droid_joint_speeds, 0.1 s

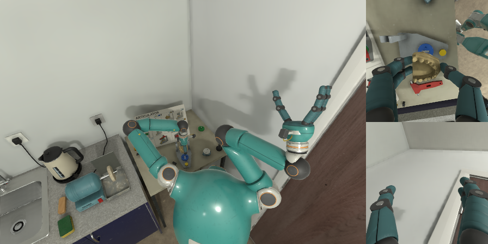R joints 159 -10 42 132 -32 -109 -12, 129 -207 1682, 63 14 77, -56 -61 57, 126, tips 0 -75 146, 12 74 147, -12 74 147. L joints 116 81 -101 129 -77 72 -90, 360 224 982, 0 0 -100, -92 -39 0, 50, tips 0 33 145, 12 -33 146, -12 -34 146. Torso joints 468. Base. Camera -384 25 2045, 67 18 -72, 20 -98 -5

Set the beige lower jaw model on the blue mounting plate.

[0.00, -0.01, -0.01, 0.00, 0.00, 0.01, 0.01, 0.00, 0.000, 0.000, 0.000, 0.000, 0.000, 0.000, 0.000, 0.000, 0.000, -0.20, -0.07, -0.07, 0.02, -0.24, -0.16, 0.07, 0.72, 0.000, 0.000, 0.000, 0.000, 0.000, 0.000, 0.000, 0.000, 0.000, 0.000, 0.000, 0.000, 0.00]
